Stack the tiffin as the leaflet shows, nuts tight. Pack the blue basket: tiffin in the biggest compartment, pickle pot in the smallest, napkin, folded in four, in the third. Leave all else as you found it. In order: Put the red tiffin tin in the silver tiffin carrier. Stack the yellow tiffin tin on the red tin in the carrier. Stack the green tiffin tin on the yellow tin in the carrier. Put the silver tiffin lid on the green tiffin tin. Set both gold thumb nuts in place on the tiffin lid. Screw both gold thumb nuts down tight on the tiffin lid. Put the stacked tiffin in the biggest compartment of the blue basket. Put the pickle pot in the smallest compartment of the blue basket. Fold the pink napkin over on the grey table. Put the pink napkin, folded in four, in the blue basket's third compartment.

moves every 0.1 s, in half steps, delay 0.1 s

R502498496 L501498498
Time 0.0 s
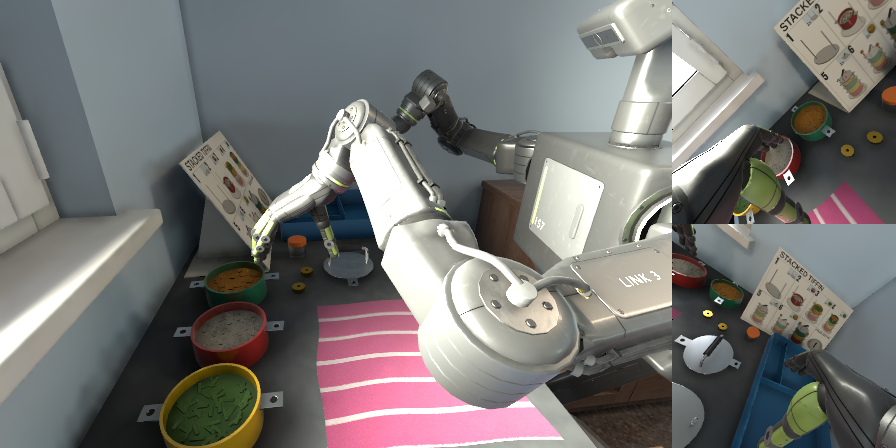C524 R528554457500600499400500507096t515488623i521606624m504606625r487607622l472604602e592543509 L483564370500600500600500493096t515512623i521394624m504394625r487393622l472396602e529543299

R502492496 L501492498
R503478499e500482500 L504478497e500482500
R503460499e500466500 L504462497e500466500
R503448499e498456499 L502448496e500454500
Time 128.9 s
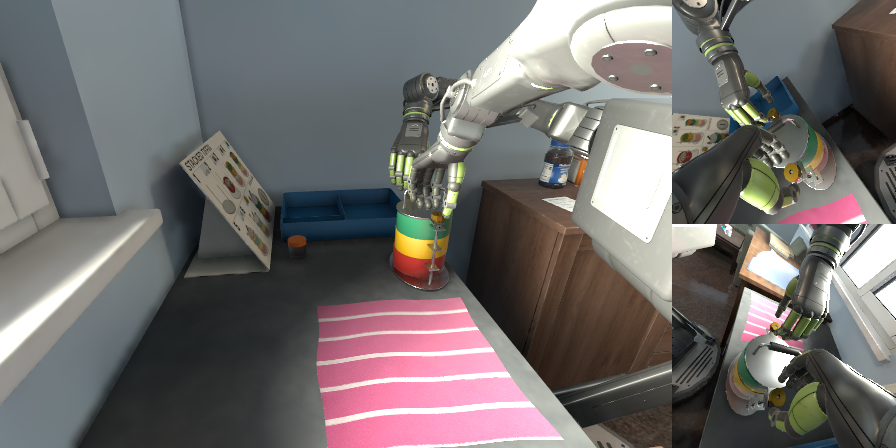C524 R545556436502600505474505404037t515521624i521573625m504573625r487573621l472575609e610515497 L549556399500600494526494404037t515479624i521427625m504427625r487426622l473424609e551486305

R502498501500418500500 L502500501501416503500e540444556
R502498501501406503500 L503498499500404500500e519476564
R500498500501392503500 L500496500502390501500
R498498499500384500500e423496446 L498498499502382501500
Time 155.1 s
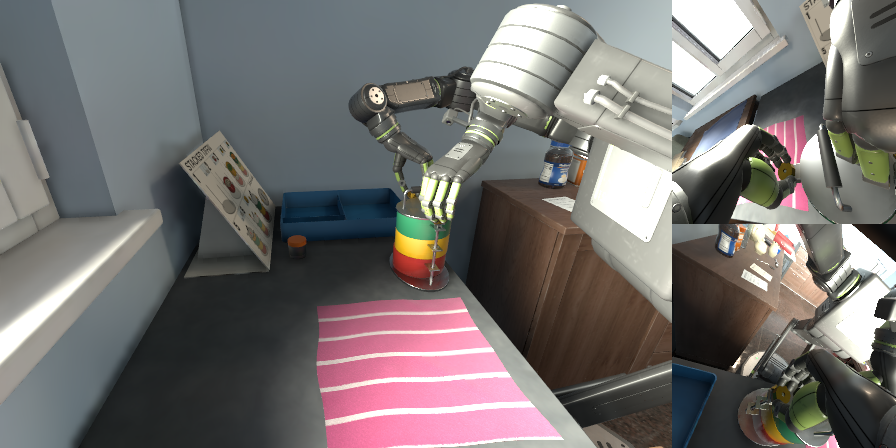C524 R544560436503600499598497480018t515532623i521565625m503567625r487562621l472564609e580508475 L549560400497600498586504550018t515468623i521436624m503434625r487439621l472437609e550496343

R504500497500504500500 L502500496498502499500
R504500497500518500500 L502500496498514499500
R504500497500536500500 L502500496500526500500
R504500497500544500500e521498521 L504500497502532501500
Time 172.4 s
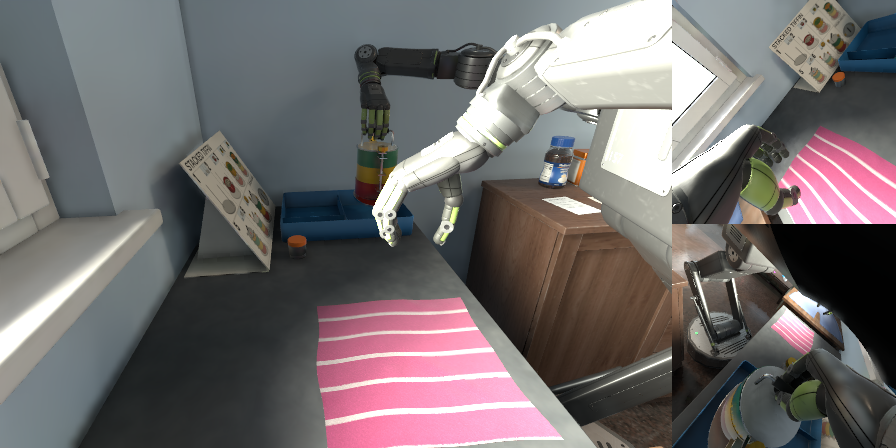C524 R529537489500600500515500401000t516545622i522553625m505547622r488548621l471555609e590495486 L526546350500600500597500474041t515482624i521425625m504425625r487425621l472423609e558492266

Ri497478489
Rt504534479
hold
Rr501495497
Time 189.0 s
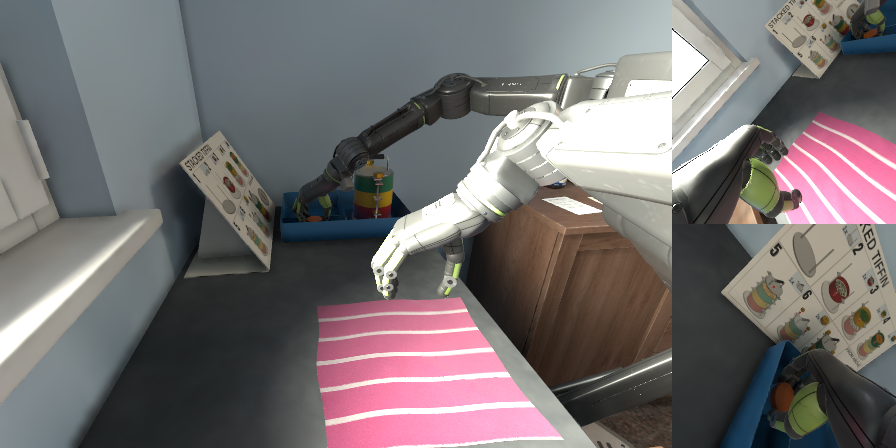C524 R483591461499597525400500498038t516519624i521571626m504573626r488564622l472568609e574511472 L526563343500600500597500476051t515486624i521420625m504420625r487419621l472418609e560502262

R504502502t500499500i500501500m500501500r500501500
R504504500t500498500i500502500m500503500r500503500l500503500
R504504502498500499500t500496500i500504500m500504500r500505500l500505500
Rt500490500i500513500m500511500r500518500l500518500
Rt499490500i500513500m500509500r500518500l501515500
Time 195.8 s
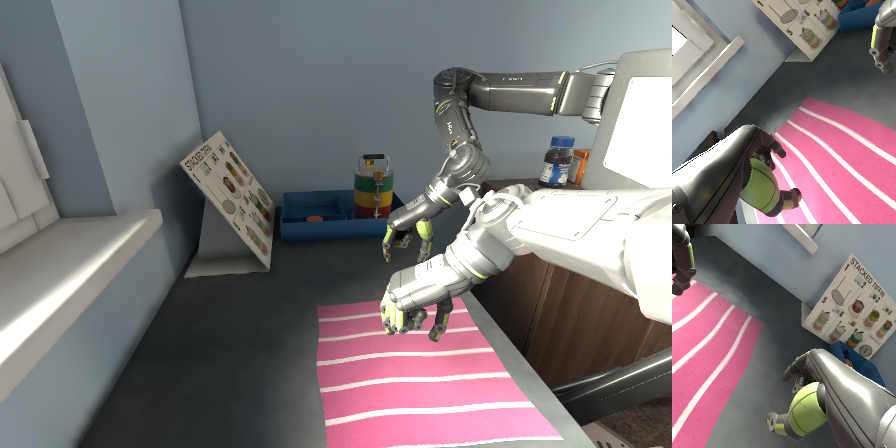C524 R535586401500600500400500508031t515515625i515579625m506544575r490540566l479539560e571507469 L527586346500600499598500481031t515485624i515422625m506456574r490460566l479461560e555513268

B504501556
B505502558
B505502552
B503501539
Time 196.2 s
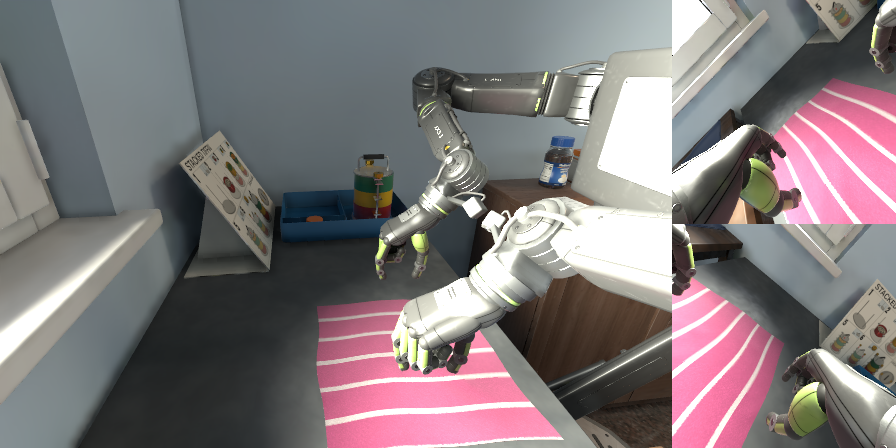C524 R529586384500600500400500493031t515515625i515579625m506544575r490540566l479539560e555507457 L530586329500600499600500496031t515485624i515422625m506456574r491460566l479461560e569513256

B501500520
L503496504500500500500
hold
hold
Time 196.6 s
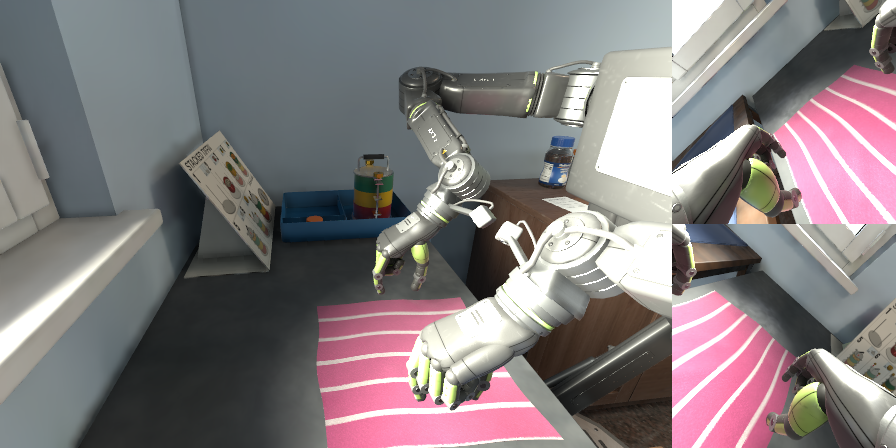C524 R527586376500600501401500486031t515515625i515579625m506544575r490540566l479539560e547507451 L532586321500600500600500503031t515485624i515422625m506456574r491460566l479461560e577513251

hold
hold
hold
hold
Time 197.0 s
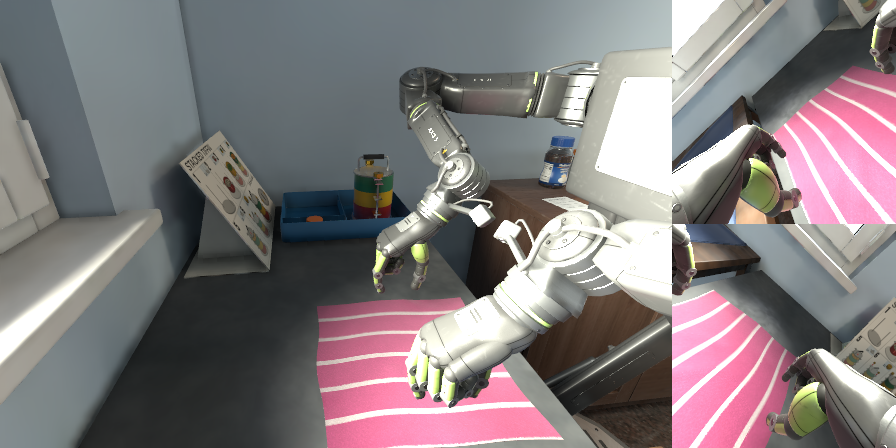C524 R527586376500600501401500486031t515515625i515579625m506544575r490540566l479539560e547507451 L532586321500600500600500503031t515485624i515422625m506456574r491460566l479461560e576513252

R500516504 L501516507
R497536505 L499536513
R497544505 L496544514
R498540504 L497542512
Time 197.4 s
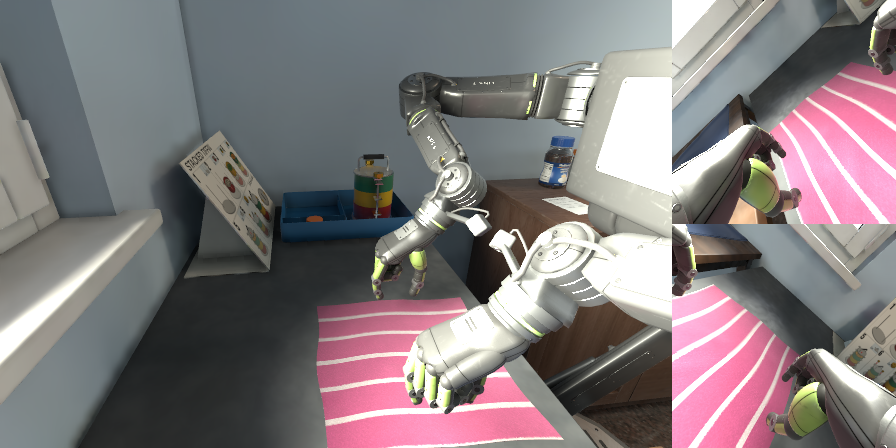C524 R527591377500600501401500486031t515515625i515579625m506544575r490540566l479539560e547510451 L532591322500600500600500503031t515485624i515422625m506456574r491460566l479461560e575515253

R500532504 L501534507
R503524504e499512493 L503524504
R502512501 L502510501
hold
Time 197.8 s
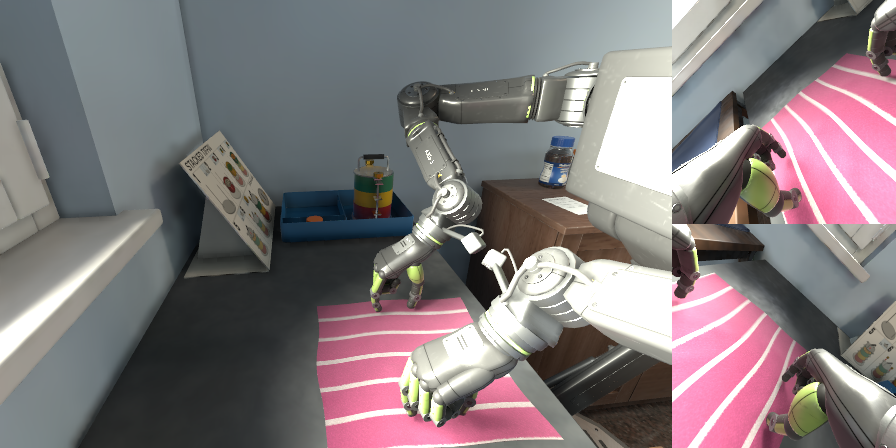C524 R527598377500600501401500486031t515515625i515579625m506544575r490540566l479539560e547515450 L531598324500600499600500503031t515485624i515422625m506456574r491460566l479461560e573520255

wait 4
L500496500
hold
hold
hold
R502500501 L502500501
R502502501 L502504501
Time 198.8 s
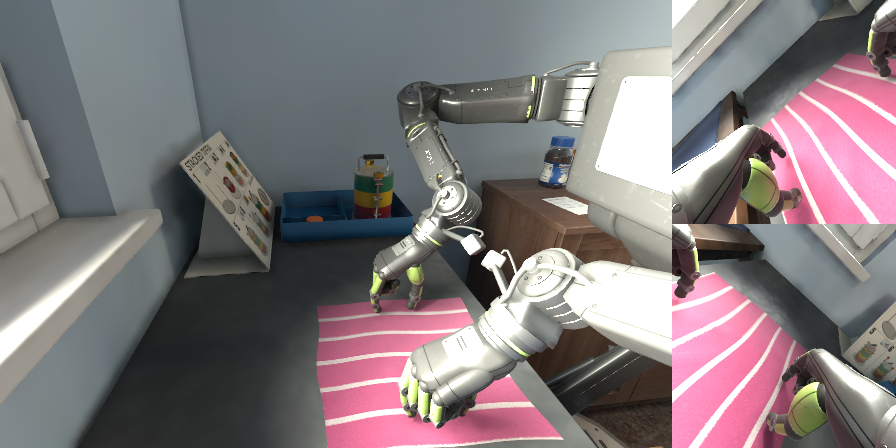C524 R526598377500600501401500486031t515515625i515579625m506544575r490540566l479539560e547515450 L531598323500600500600500503031t515485624i515422625m506456574r491460566l479461560e573520255

R502506501 L502506501
R502506501 L502506501
R502506501 L502506501
R504508502 L502506501
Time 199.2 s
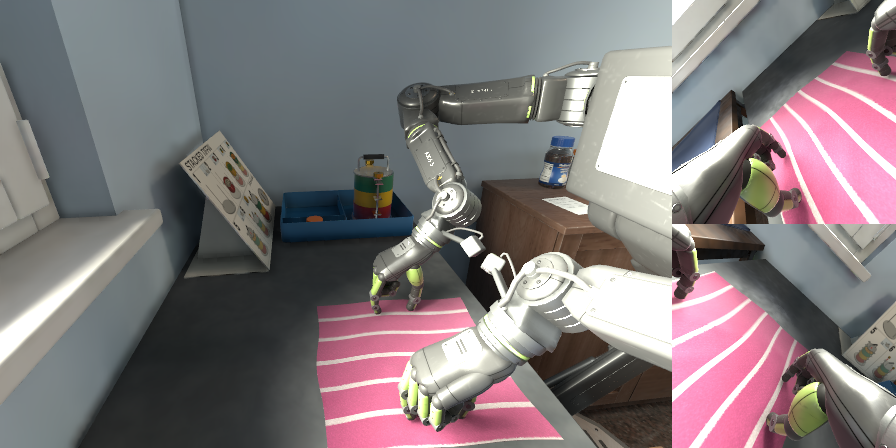C524 R526599377500600500401500486032t515515625i515579625m506544575r490540566l479539560e547516450 L531599323500600500600500503031t515485624i515422625m506456574r491460566l479461560e573521255

L502508501
Li500499500
hold
R502506501i499500500
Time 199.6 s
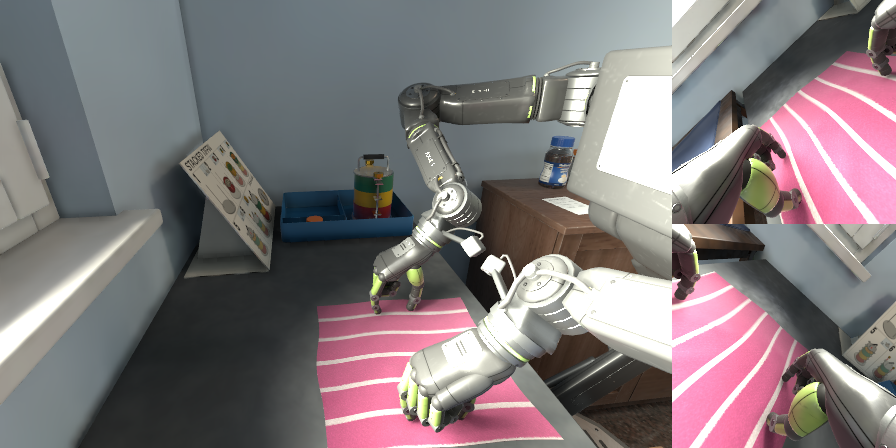C524 R526599377500600500401500486032t515515624i515579625m506544575r490540566l479539560e547516450 L531599323499600500600501503031t515486624i515422625m506456574r491460566l479461560e573522256

hold
Li500498500
hold
Li500497501
hold
Rt501505500i501495500 L504506500500498500500t500495500i500504500
Li500505500
R503508504
Rt500505500i500495500 Lt501495500i500505500
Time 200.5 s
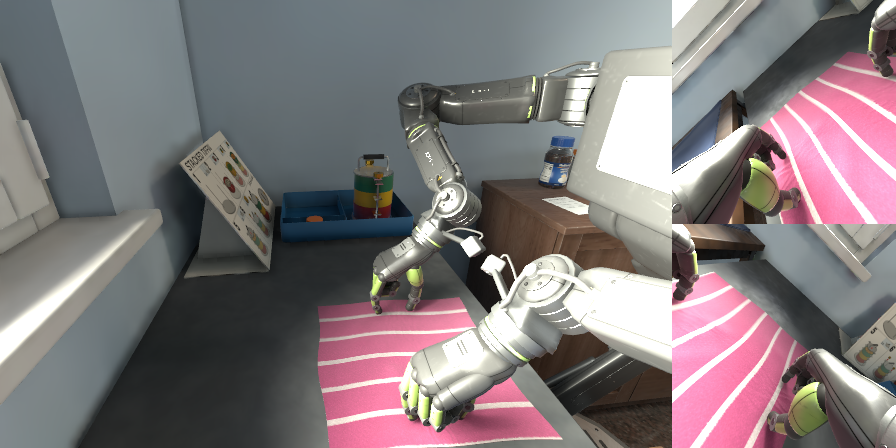C524 R526599377500600500401500486028t515517624i515576625m506544575r490540566l479539560e547516450 L531599324499600500600501504028t514483624i515425625m506456574r491460566l479461560e573522256

R504506502 Li500505500
Rt500505500i500495500 Lt500501500i500505500
Rt500505500i500495500 Li500505500
Ri500495500 Li500506500
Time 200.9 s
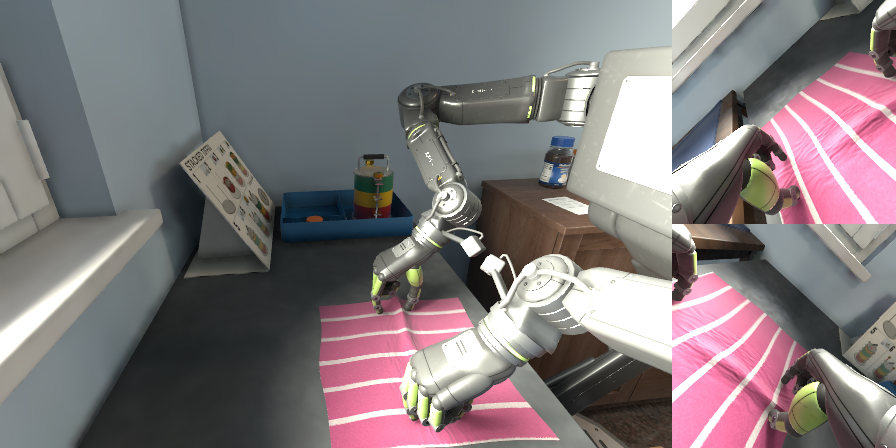C524 R526599377500600500401500486024t515519625i515574625m506544575r490540566l479539560e547516450 L531599324499600500600501504025t515482624i515428626m506456574r491460566l479461560e573522256

Rt501505500i500494500 L504508500i500506500
Rt501505500i500494500 Li501507500
Rt500505500i500494500 Li501507500
Rt500505500i500493500 Lt501500500i501508499
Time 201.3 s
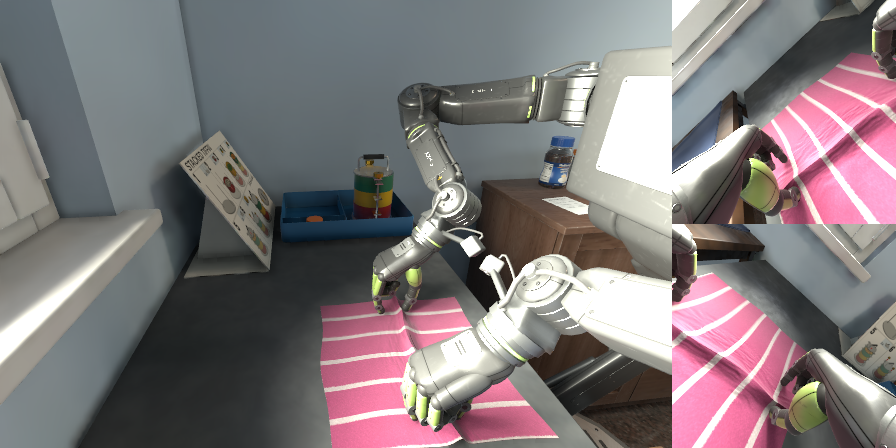C524 R526599377499600500401499486018t515524625i515571626m506544575r490540566l479539560e547516450 L530599324498600500600502504024t514483624i515431626m506456574r491460566l479461560e573522256

Rt500505500i500492500 Li501508499
Rt500505500i500491499 Li501507499
Rt500505500i501490499 Li500505500
R507510503t500505500i501490499 L506506501i500504500
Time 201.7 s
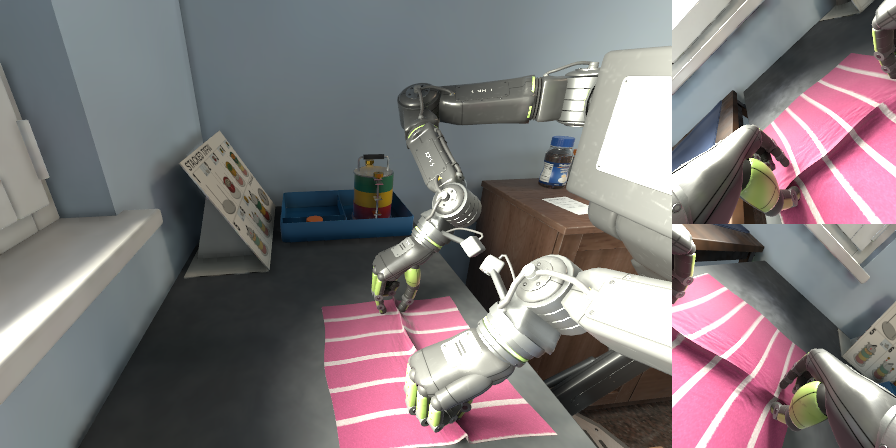C524 R526599377499600500401499486010t515529625i515565626m506544575r490540566l479539560e547516450 L530599323499600500600501504020t515483624i516439625m506456574r491460566l479461560e573522256

R505508504t500505500 Li500504500
Rt500506500i501493500 Li501505500
Rt500506500i501494500 L506508501i501505500
R503506504t500507499i501493499 Li501506500
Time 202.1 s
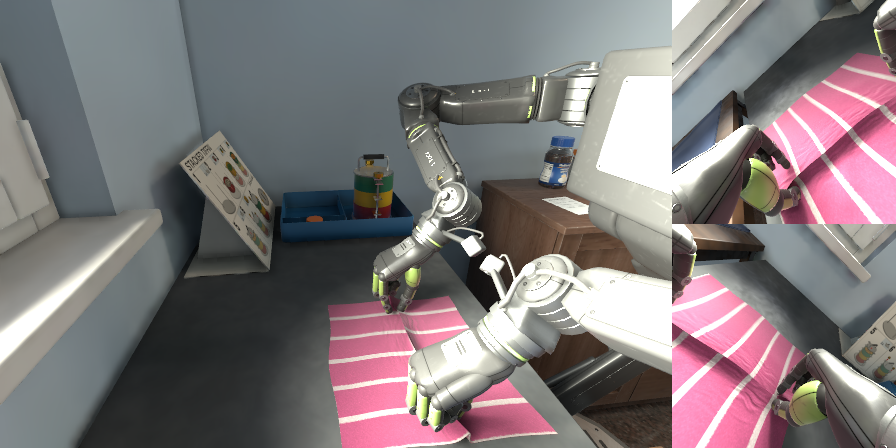C524 R526599377500600500401500486001t515534625i516556626m506544575r490540566l479539560e547516450 L530599323498600500600502504018t515483624i516443626m506456574r491460566l479461560e573522256

Rt500507499i501492498 Li501506499
Rt500507499i501493498 Li501507499
Rt501505498i501494498m500500499 Li501506499
R503508504500500500500t502511497i502489497m500500498r500500498l500501498
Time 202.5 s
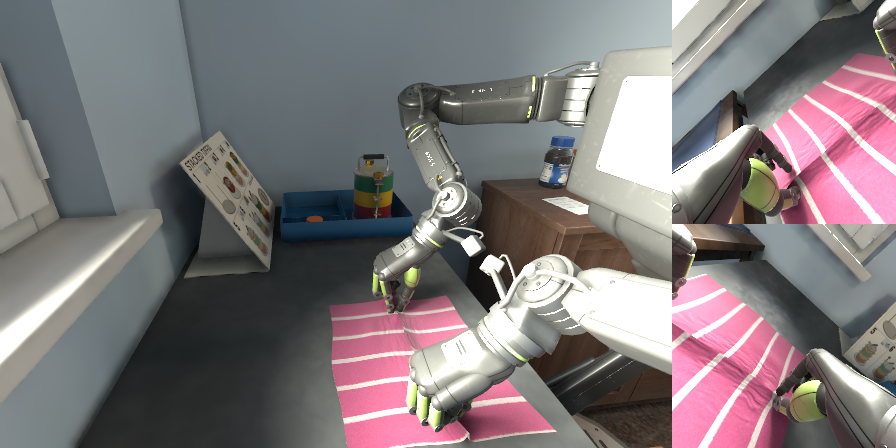C524 R526599377500600500401500486000t514537625i516553626m506544575r490540566l479539560e547516450 L531599324499600500600501504014t515482624i517449625m506456574r491460566l479461560e573522256

Rt502515495i503485495m500500497r500500497l501500497 L504506500t500496500i500501500
R503506504m500500497r500500497l501500497 Lt500490499i500505498m500500499r500500499l500500499
Rm501500497r500500497l501500497 Lt501486498i502509496m500500497r500500497l501500497
Rm501500497r500500497 Lt501485498i502510496
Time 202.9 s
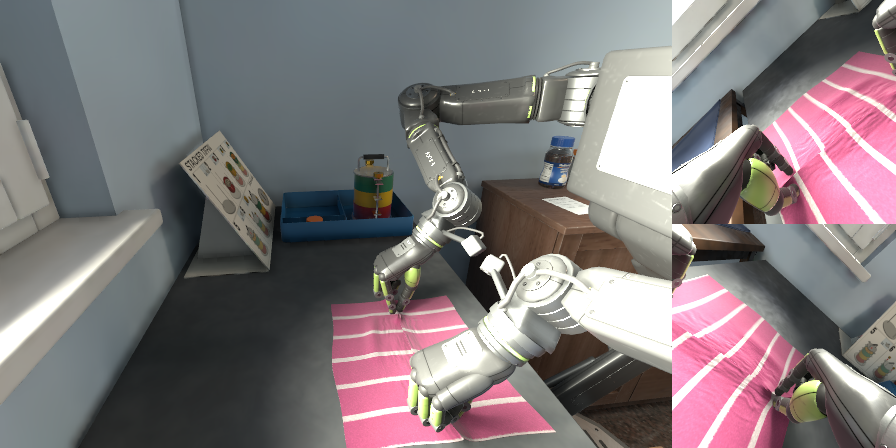C524 R526599377500600500401500486000t515537625i519551626m506544571r490540563l479539557e547516450 L531599324500600500600500504006t515477624i518455624m506456574r491460565l478461559e573522256

Rm500500497r500500497l500500498 Lt501491499m500500497r500500497l501499497
Rm500500497r500500497l500500498 L503506499t500490499i500506497m500500497r500500497l501500497
Rm500500497l500500498 Lm500500497
Rm500500497r500501497l500501498 Lt500489498m500500497r499500497l500500498
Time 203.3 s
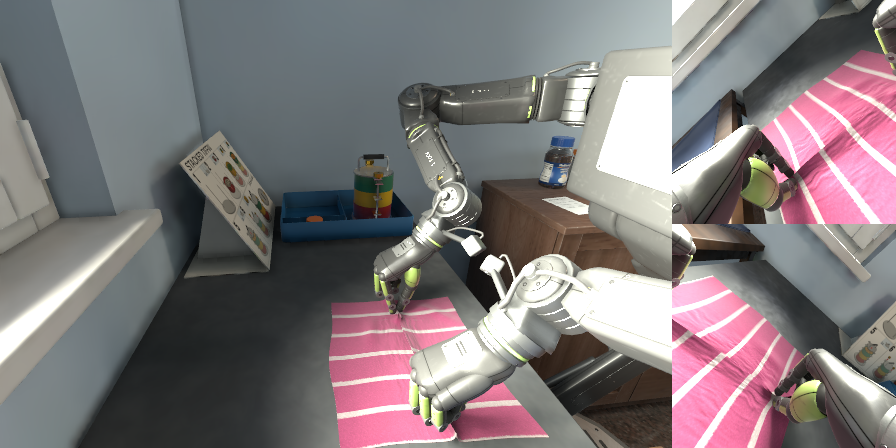C524 R526599377500600500401500486000t515537625i519551626m506544567r490540559l479539554e547516450 L531599324500600500600500504000t515472624i518457623m506456570r491460561l479460555e573522256

R501508503m500500497 Lm500500497r499500497l500500498
Rm500500497l500501499 Lm500500497l500500498
Rm500501498r499501499l500501499 Lm500500497r500499498l500499498
Lm500500497
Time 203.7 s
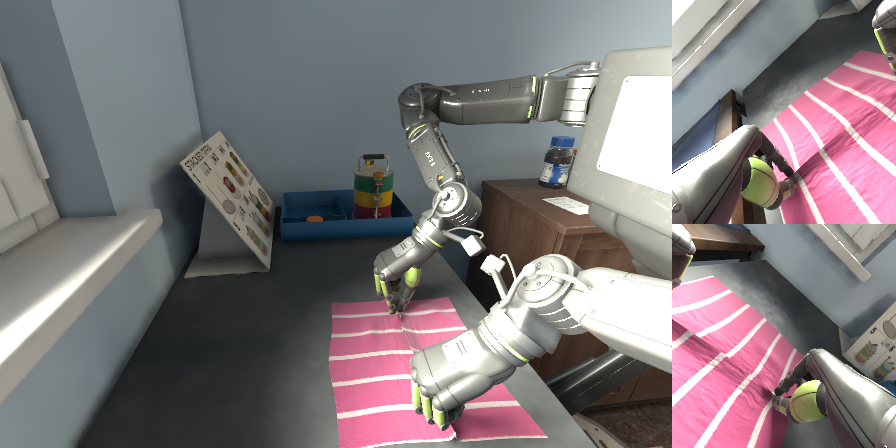C524 R526599377500600500401500486000t515537625i519551626m506544564r490541557l479540552e547516450 L531599324500600500600500504000t515470624i518456623m506456566r490460558l479460553e573522256

Rr500501499l500501499 Lm500499498l500499499
Rr500502499 Lm500499498r500499499l500499499
hold
R501504503 L501504498r500499499l500499499
R501500503 L501500498r500498499
R502494501 L500492500
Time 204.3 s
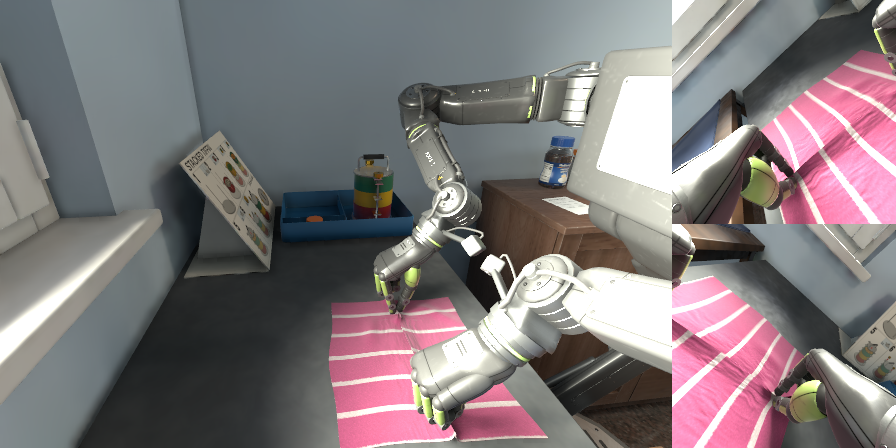C524 R526599377500600500401500486000t515537625i519551626m506545563r490543556l478542551e547516450 L531599324500600500600500504000t515470624i518456623m506455563r490459557l478458551e573522256

R502484501 L502484501
R504478502 L504476502t501491498
R504474502 L504472500
R502478501 L503478499
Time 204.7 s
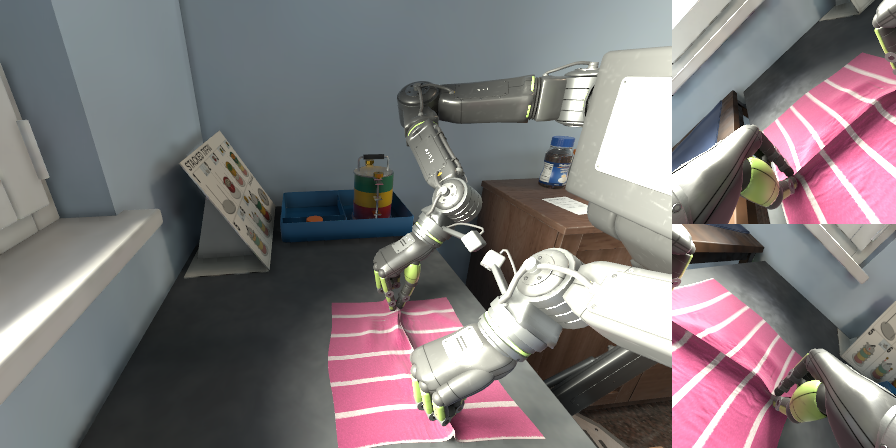C524 R526597377500600500401500486000t515537625i519551626m506545563r490543556l478542551e548515451 L531597324500600500600500504000t515470624i518456623m506455563r490457556l478458551e574521255

hold
hold
hold
R502498501
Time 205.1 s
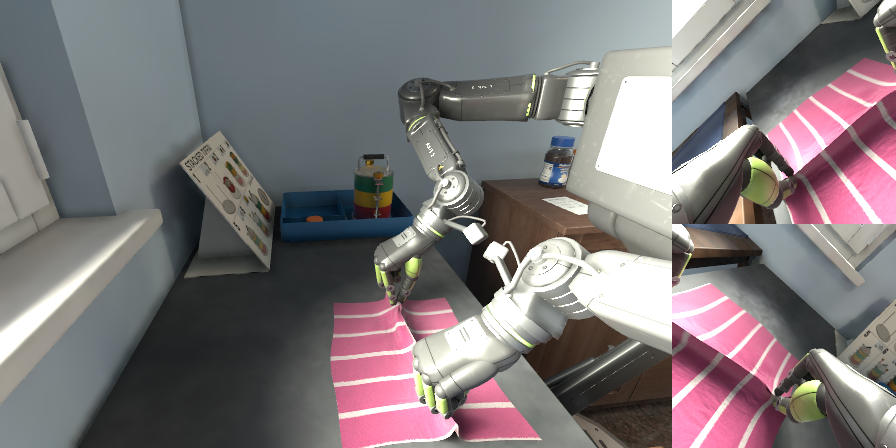C524 R526594377500600500401500486000t515537625i519551626m506545563r490543556l478542551e548513451 L531594323500600500600500504000t515470624i518456623m506455563r490457556l478458551e574519254

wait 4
R501480507 L501478507
R499458513 L500458513500502500500
R499440517e510456520 L500438518e490468507
R501430521e514448526 L501428521e489456504
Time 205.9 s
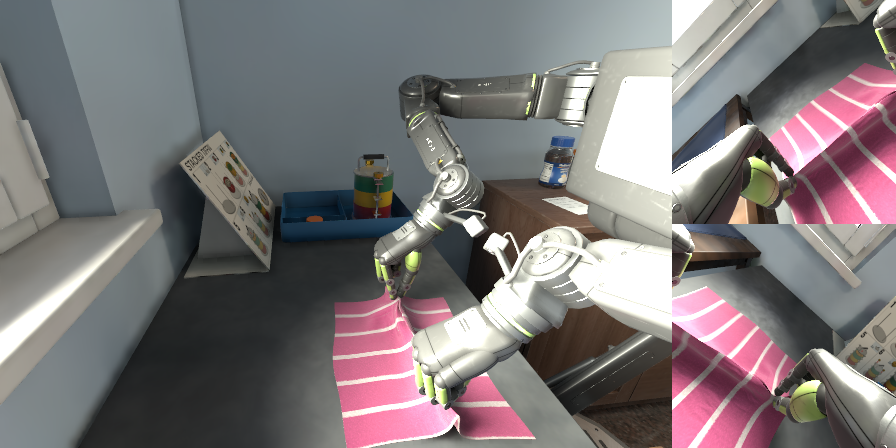C524 R526590378500600500401500486000t515537625i519551626m506545563r490543556l478542551e548511453 L531590325500600500600500504000t515470624i518456623m506455563r490457556l478458551e574518255

R501424522e519448531 L499422522
R499424526e523452535 L500424524
R498430537e531456543 L500428533
R500438547 L501434545
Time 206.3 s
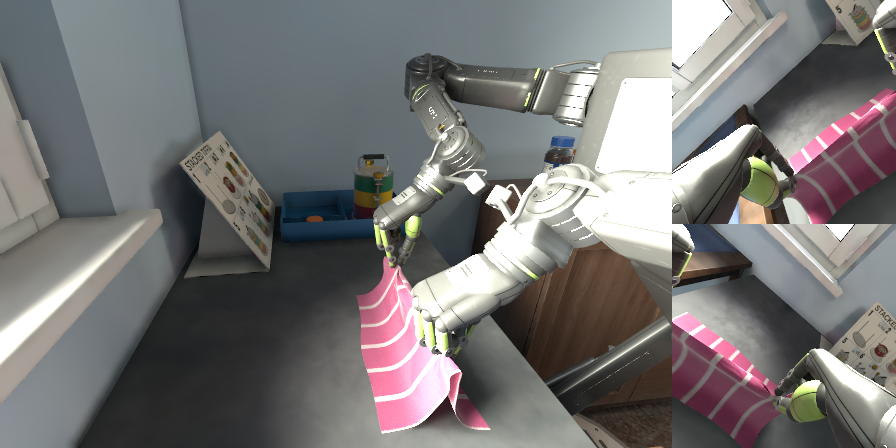C524 R526574383500600500401500486000t515537625i519551626m506545563r490543556l478542551e552500460 L531575329499600500600501503000t515470624i518456623m506455563r490457556l478458551e571509257

R501446555 L501444555
R499456564498502499500 L499454564
R495480566 L497478567
R491508562500500500500 L490502564
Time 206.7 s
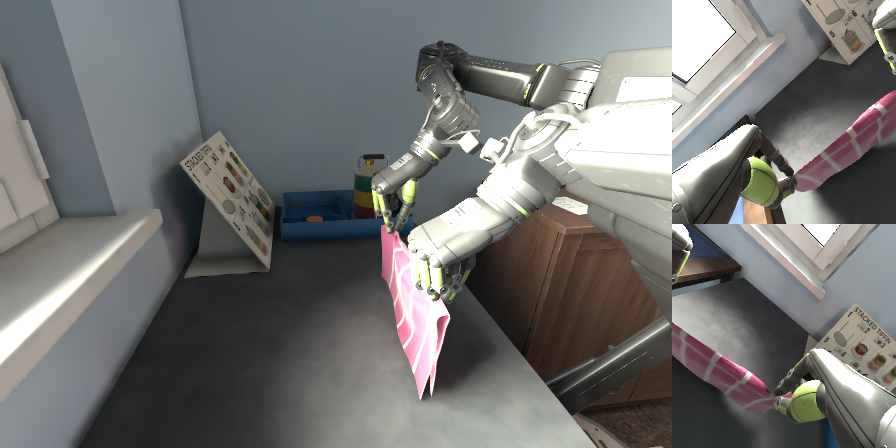C524 R525563395500600500401500486000t515537625i519551626m506545563r490543556l478542551e562494472 L530563340500600500600500503000t515470624i518456623m506455563r490457556l478458551e564502266

R476534542e519518525 L477530544e474514545
R460550519e496520500 L463550522e482524529
R448552502e479522484 L452556504e489532515
R443550493e472522476 L443552495e494532508
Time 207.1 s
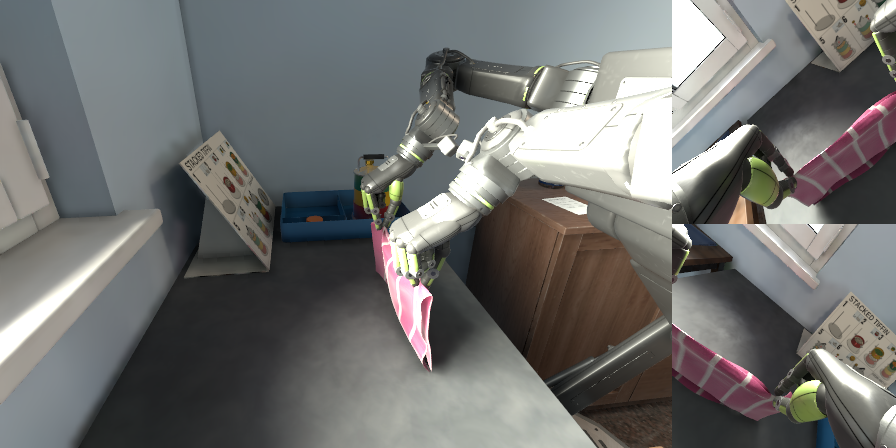C524 R520569405500600500401500486000t515537625i519551626m506545563r490543556l478542551e567498479 L525568351500600499600500503000t515470624i518456623m506455562r490457556l478458551e557505276

R439546493 L439548493
R439542493 L439544493
R439540493 L437542493502500501500
R437540493 L437542493e493524519
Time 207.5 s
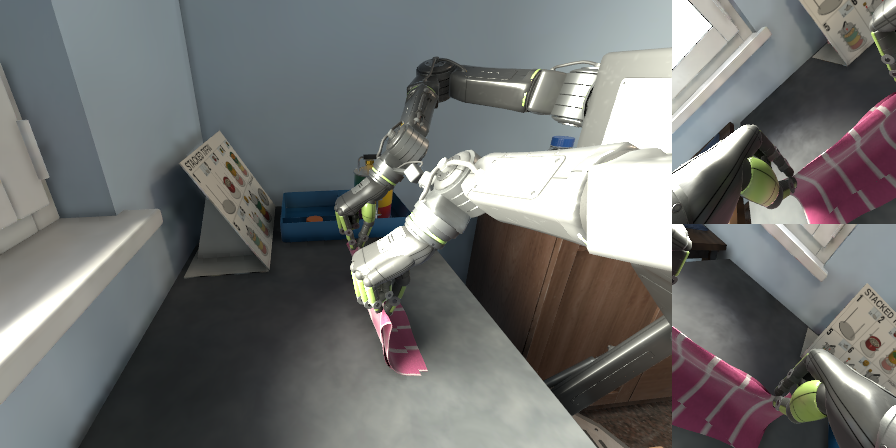C524 R507580404500600500401500486000t515537625i519551626m506545563r490543556l478542551e561502473 L512579350500600500600500503000t515470624i518456623m506455562r490457556l478458551e556512278

R436540494 L436542494e492520523
R438540495 L436540494
R443540495 L443540493
R448532493e476520458 L447532495
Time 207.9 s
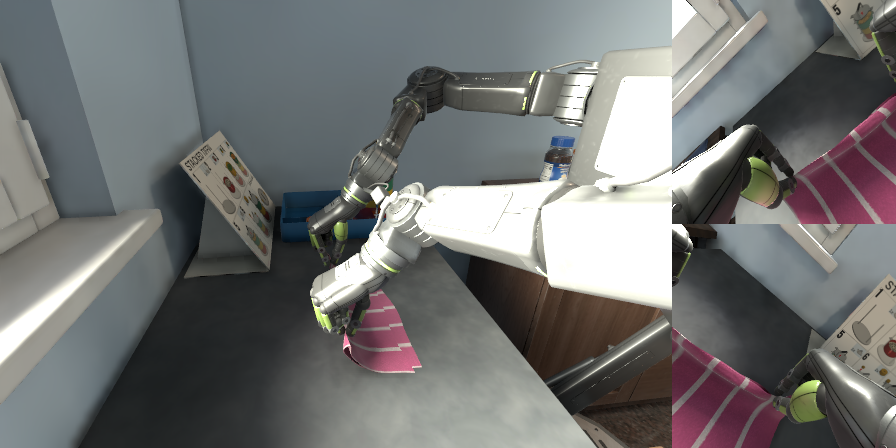C524 R493589403501600500401501486000t515537625i519551626m506545563r490543556l478542551e555508465 L498589349501600500600499503000t515470624i518456623m506455562r490457556l478458551e554517283

R459526494 L458528496
R469520496 L469522496
R478512499 L479514497
R487506499 L487506499
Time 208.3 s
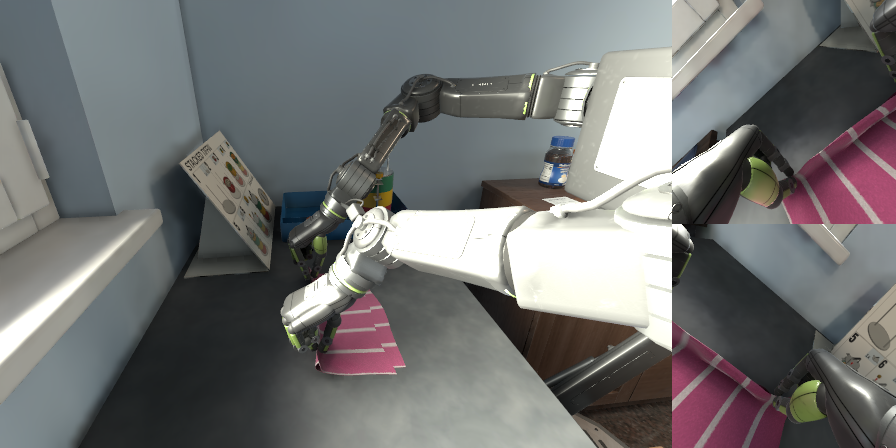C524 R483596402500600500401500486000t515537625i519551626m506545563r490543556l478542551e551511458 L488595348500600500600500503000t515470624i518456623m506455562r490457556l478458551e553521288

R495502497
L501500498
hold
hold
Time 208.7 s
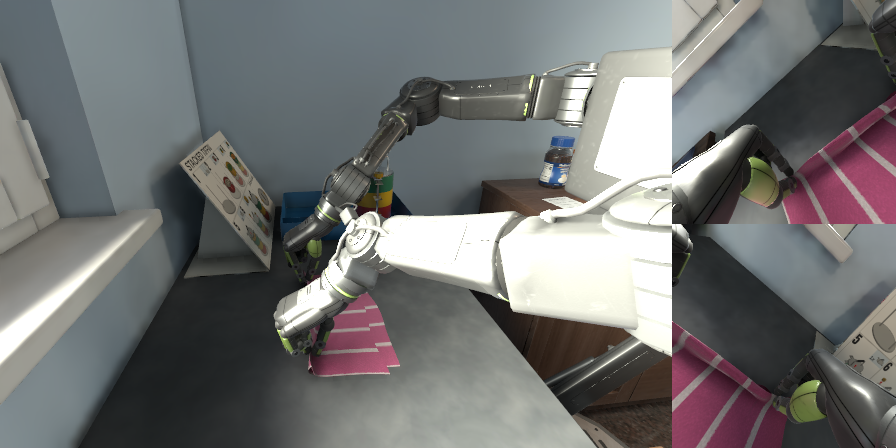C524 R481597401500600499401500486000t515537625i519551626m506545563r490543556l478542551e550512457 L486597348500600500600500503000t515470624i518456623m506455562r490457556l478458551e553522289

hold
hold
hold
L504498497
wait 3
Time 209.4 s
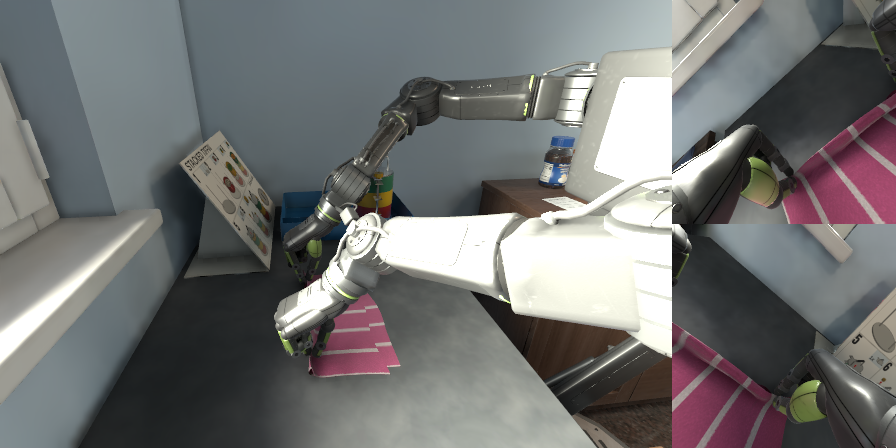C524 R481597401500600499401500486000t515537625i519551626m506545563r490543556l478542551e550513457 L486597348500600500600500503000t515470624i518456623m506455562r490457556l478458551e553522289

Rt501511496i499490496m500500501r500500501l500500501 Lt501493498i501505498m500500501r499500501l500500501
Rt501498499i498505500m500499505r500498503l501498502 Lt500502500i499489503m500501505r500502503
Rt501483500i497523501m500500506r500499505l500499504 Lt500512501i498472503m500502508r500501505l501501504
Rt501478500i498527500m500498508r500498505l500498505 Lt500516501i497465502m500500506r500502505l501502505
Rt500481500m500500507r500499504 Li498476500m500500504r500501504
Rm500500505r500500502l500500502 Lt500506500m500500502r500500502
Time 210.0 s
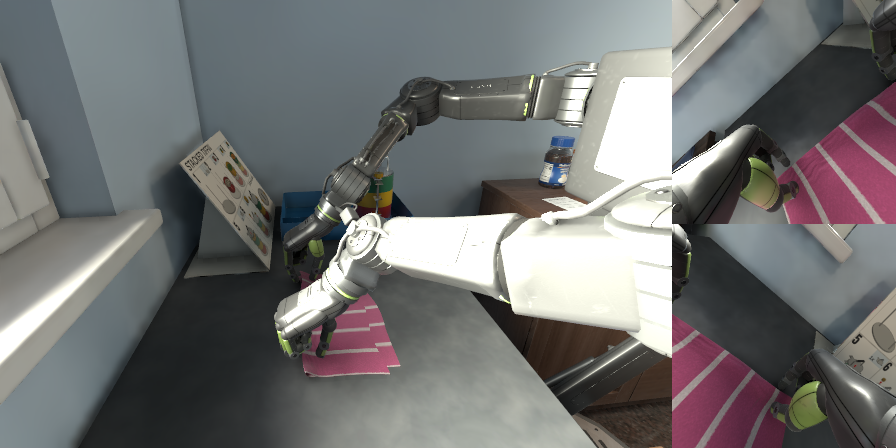C524 R481597401500600499401500486018t515524625i516570627m506544569r490541561l478540555e550512457 L486597347500600500600500503020t515479625i516432626m506457570r490459561l479459555e553522289

Rr500500502l501500502 Lm500500504r500500502l500500502
Rr500500502 Lr500500502
Rr500500502l501500502 Lr500500502l500500502
Rr500500502 Lr500500502
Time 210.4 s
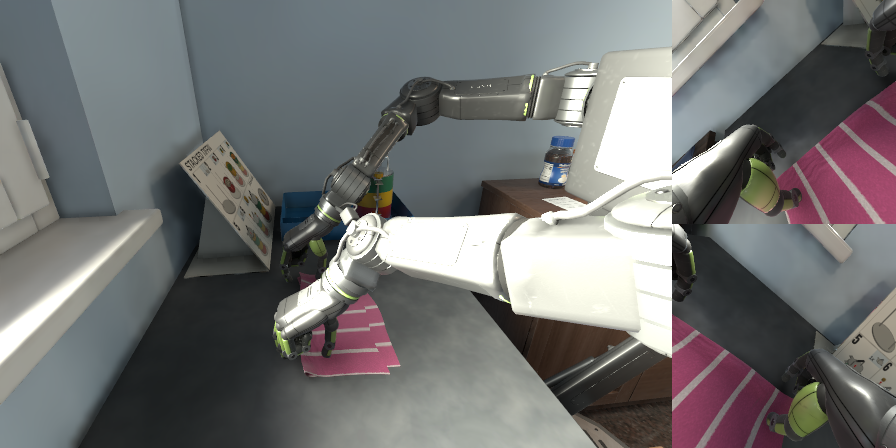C524 R481597401500600499401500486032t515515624i515579626m506544574r490541564l479539558e550512457 L486597348500600500600500503031t515485625i515422626m506456574r490459564l478460558e553522289

Rl500500501 L501496498
Ll500501501
hold
L503496499l501501501
L503482499
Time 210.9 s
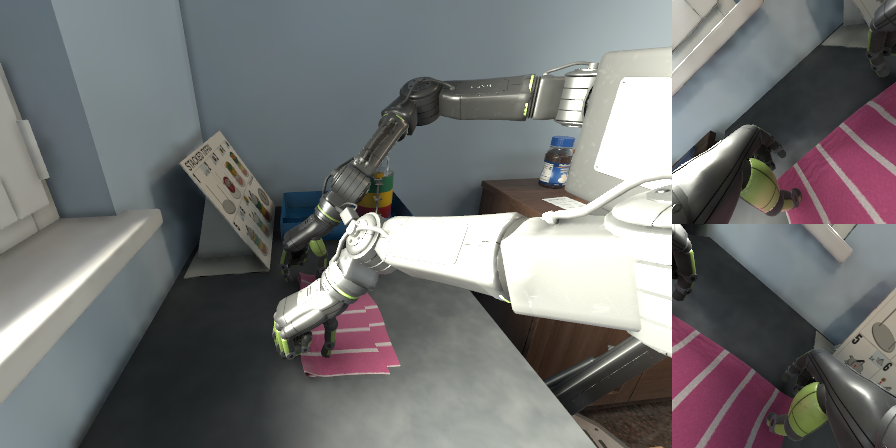C524 R481597401500600499401500486032t515515624i515579626m506544574r490541566l478539559e550512457 L486597347500600500600500503031t515485625i515421626m506456574r490459566l478461560e553522288

R502496501 L503458499e498476495
L506430492e498456486
R503496499 L511402481500502500500e507442466
R503482499 L520388467e516440452
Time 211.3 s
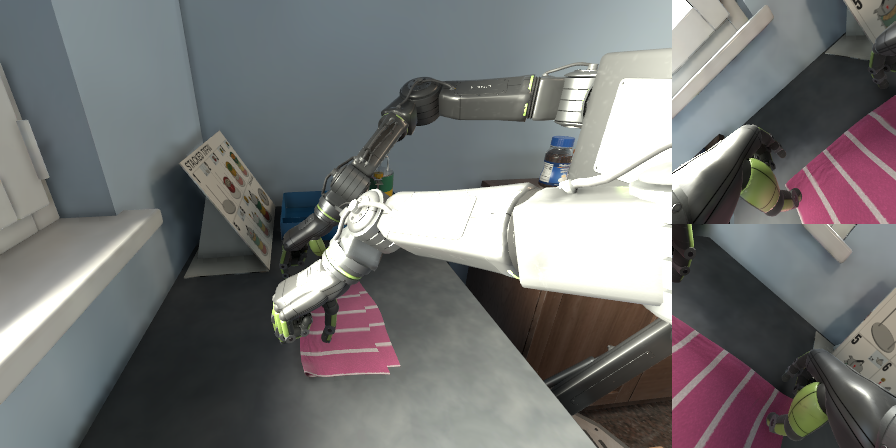C524 R481597402500600499401500486032t515515624i515579626m506544574r490541566l478539559e550513457 L487586346500600500600500503031t515485625i515421626m506456574r490459566l479461560e553517286

R503454499 L524382458500504500500
R507442490502512501500 L529392452e531438444
R514444480502534501500e492476483 L534396445499504497500
R522458468500552500500e484480464 L542410434499506497500
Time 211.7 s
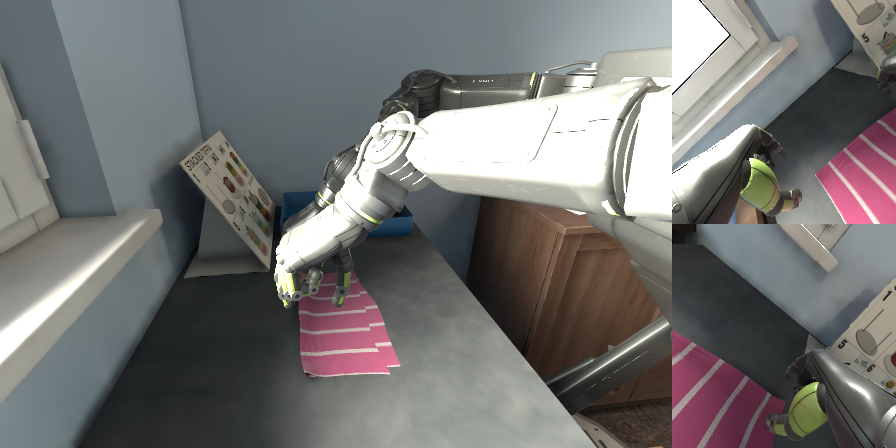C524 R482589400500600500400500493032t515515624i515579626m506544574r490541566l478539559e551508458 L492562337499600500600501501031t515485625i515421626m506456574r490459566l479461560e558504275

R521476465500560500500e474492442 L549436415500506500500
R521494464502562501500e475504435 L557466403500506500500
R521498464502564501500e475510426 L559486397500506500500
R524498463500564500500 L558496406501506498500
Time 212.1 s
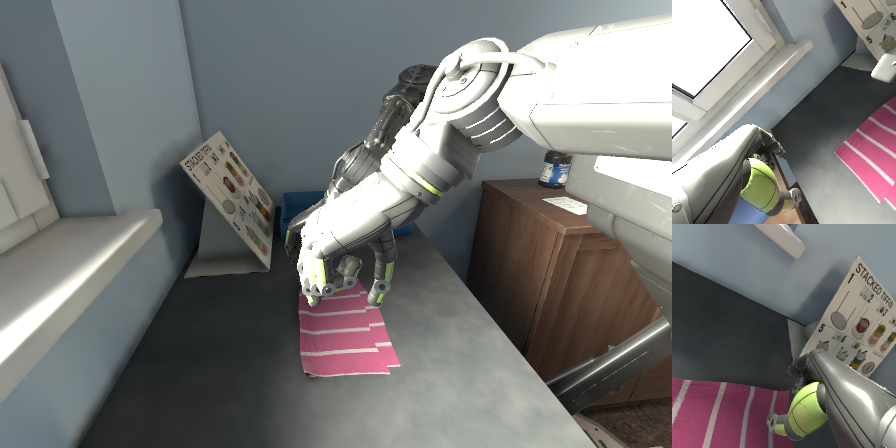C524 R486584393499600500407499537032t515515624i515579626m506544574r490541566l478539559e546506448 L503551319499600500600501497031t515485625i515421626m506456574r490459566l479461560e571497258

R523496465500564500500 L552496418501506498500
R522500466500564500500 L540498437498506499500
R522500468502562501500 L528498455
R522502468502562501500e495522420 L516498475
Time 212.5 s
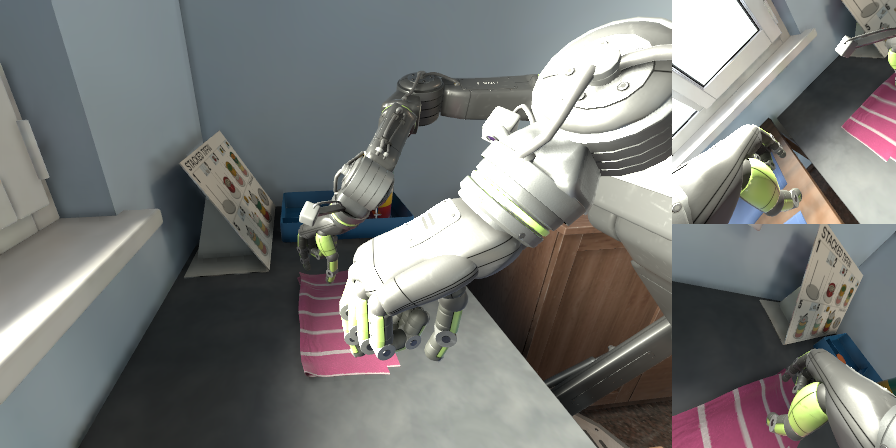C524 R491584385500600500435500576032t515515624i515579626m506544574r490541566l478539559e543510432 L513551302500600500600500492031t515485625i515421626m506456574r490459566l479461560e588500244

R522502468500562500500e500520420
R520502472500558500500e504522427
R516502475500550500500
R514504480500538500500 L504500502
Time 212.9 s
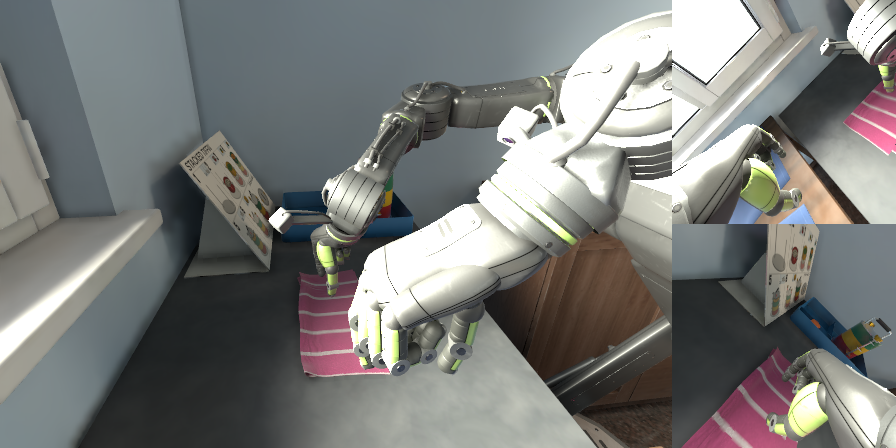C524 R495585378500600501474499596032t515515624i515579626m506544574r490541566l478539559e542514416 L514551300500600500600500492031t515485625i515421626m506456574r490459566l479461560e591500242

R511500485499526502500
R507498494499516502500
R504498500500506500500
hold
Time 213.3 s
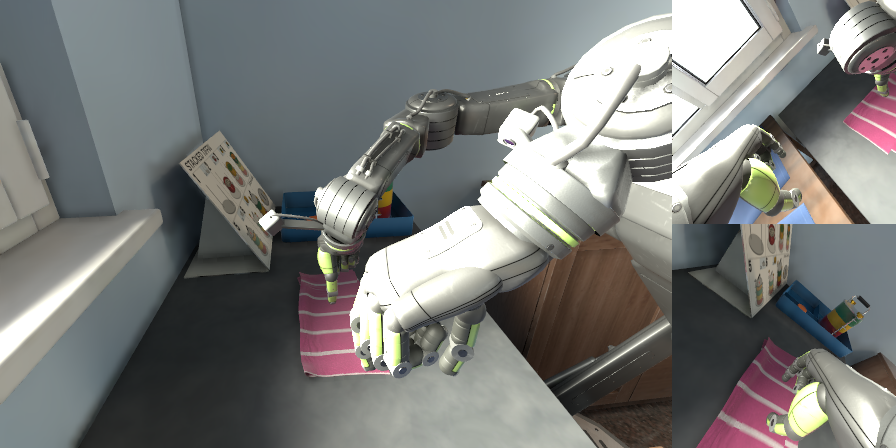C524 R497586375500600501491499600032t515515624i515579626m506544574r490541566l478539559e543518409 L514551300500600500600500492031t515485625i515421626m506456574r490459566l479461560e591500242

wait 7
R501498503 L500498504
hold
R501498503
R501498503
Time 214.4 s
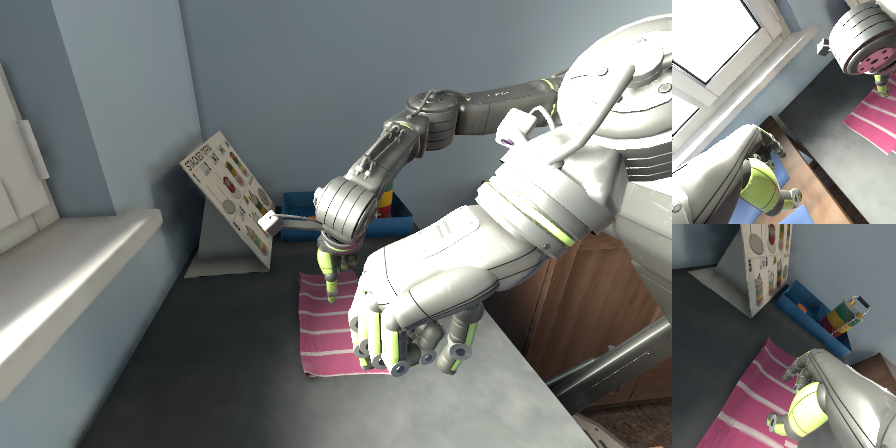C524 R497586375500600501491499600032t515515624i515579626m506544574r490541566l478539559e543518409 L514551300500600500600500493031t515485625i515421626m506456574r490459566l479461560e591500242

hold
R503502504
R506518505500498500500e504524506
R508536506499496502500
R509544509499494502500
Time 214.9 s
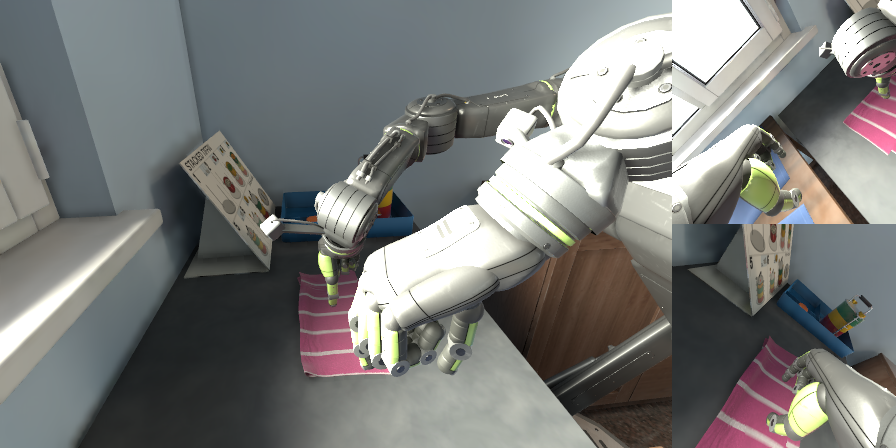C524 R497589376500600501490499599032t515515624i515579626m506544574r490541566l478539559e543520409 L514551300500600500600500492031t515485625i515421626m506456574r490459566l479461560e591500242

R508540506
R506534505498498499500
R503524504
R501512503
